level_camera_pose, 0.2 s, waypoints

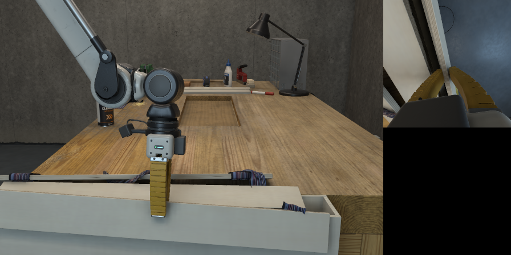R -67 372 759, -5 99 -14, -7 -14 -99, 9. Camera 478, 0 24 97, 100 0 0
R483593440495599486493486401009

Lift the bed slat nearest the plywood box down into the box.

R484588441497599486494486401004
